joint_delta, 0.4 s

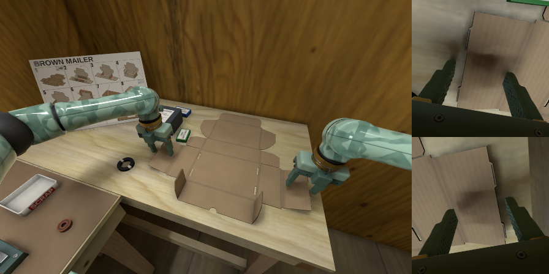R joints 97 41 -102 102 113 -88 89, 490 -181 36, 2 7 -100, -5 -100 -7, 64. L joints 83 53 -83 94 114 -99 67, 510 295 28, 0 -8 -100, -5 -100 8, 64. Torso joints 318. Base. Head 16 42. Camera 154 23 480, 71 20 -68, 28 -96 0

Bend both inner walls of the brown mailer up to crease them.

R496482502490501504506500 L499486496502494502516500 B500500500
